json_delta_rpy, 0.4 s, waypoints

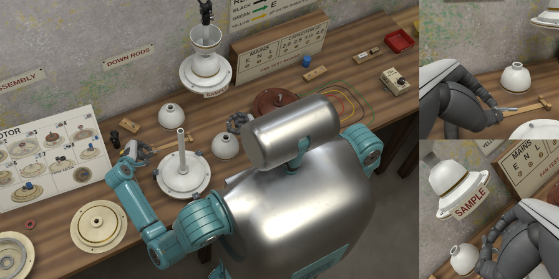R 456 -77 1024, 62 74 -26, 73 -66 -17, 2, tips 18 34 106, 19 57 108, 6 45 63. L 495 212 983, 5 -66 -75, -100 3 -8, 0, tips 16 -37 124, 16 -57 125, 7 -45 63. Base. Camera -373 444 2452, 47 -26 -84, -46 -89 1

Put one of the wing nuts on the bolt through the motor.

{"right": {"position": {"x": -48.3, "y": 100.6, "z": -38.0}, "rotation": {"roll": 11.3, "pitch": -10.4, "yaw": 19.3}, "grip": 0.01, "thumb": {"thumb_x": 0.0, "thumb_y": 3.6, "thumb_z": -1.6}, "index": {"index_x": 0.9, "index_y": -3.8, "index_z": -2.6}, "middle": {"middle_x": 0.0, "middle_y": 0.1, "middle_z": 0.0}}, "left": {"position": {"x": -88.3, "y": -18.1, "z": -25.8}, "rotation": {"roll": -17.3, "pitch": 4.6, "yaw": 4.8}, "thumb": {"thumb_x": 0.8, "thumb_y": -13.2, "thumb_z": -5.1}, "index": {"index_x": 1.9, "index_y": 12.8, "index_z": -4.8}, "middle": {"middle_x": 0.0, "middle_y": -0.1, "middle_z": 0.0}}, "base": {"forward": 0.1, "left": -0.2, "turn_left": 0.0}}
